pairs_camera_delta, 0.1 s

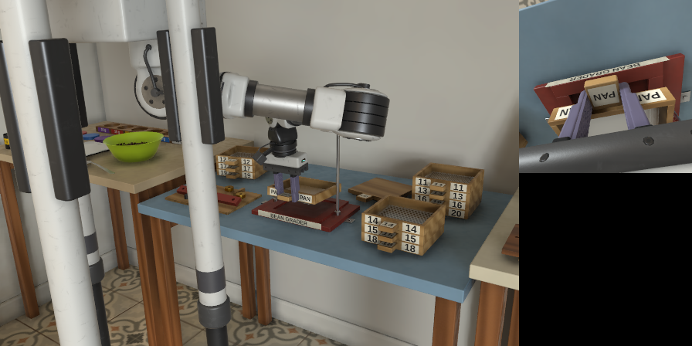R 75 60 1317, 10 93 37, -81 -14 57, 35. Base. Camera 535, -4 -95 -30

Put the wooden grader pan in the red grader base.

position x=-1 y=+14 z=+3 rotation rx=+0.1 ry=+0.1 rz=-0.1 grip=-35 | base forward=+0 left=+0 turn_left=+0.0
